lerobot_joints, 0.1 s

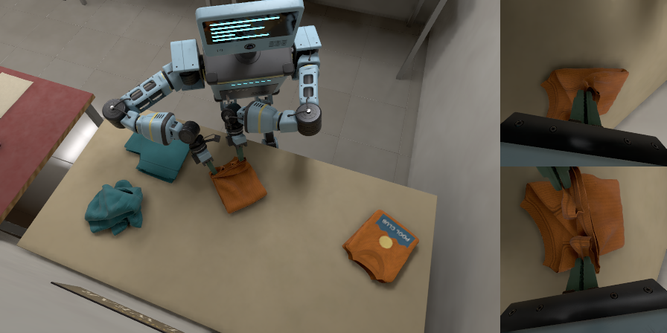R joints 104 67 -83 138 -122 63 -36, 448 -200 74, 46 31 -83, 79 29 54, 3. L joints 122 -5 -99 112 60 -100 45, 401 -78 73, 55 6 -84, 79 29 54, 2. Torso joints 363. Base. Camera 1041 -90 1239, -45 4 -89, 13 99 -3
{"right_j1.pos": 104.3, "right_j2.pos": 66.8, "right_j3.pos": -83.1, "right_j4.pos": 138.2, "right_j5.pos": -121.8, "right_j6.pos": 63.1, "right_j7.pos": -35.8, "right_grip.pos": 3, "left_j1.pos": 121.6, "left_j2.pos": -5.2, "left_j3.pos": -99.4, "left_j4.pos": 112.1, "left_j5.pos": 60.1, "left_j6.pos": -99.6, "left_j7.pos": 45.5, "left_grip.pos": 2, "t1.pos": 363.4, "forward.pos": 0.0, "left.pos": 0.0, "turn_left.pos": 0.0}

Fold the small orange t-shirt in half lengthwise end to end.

{"right_j1.pos": 102.3, "right_j2.pos": 67.5, "right_j3.pos": -83.8, "right_j4.pos": 138.8, "right_j5.pos": -125.5, "right_j6.pos": 61.4, "right_j7.pos": -34.9, "right_grip.pos": 3, "left_j1.pos": 120.8, "left_j2.pos": -6.1, "left_j3.pos": -101.0, "left_j4.pos": 112.1, "left_j5.pos": 58.4, "left_j6.pos": -99.8, "left_j7.pos": 46.7, "left_grip.pos": 3, "t1.pos": 363.5, "forward.pos": 0.3, "left.pos": 0.1, "turn_left.pos": 0.0}
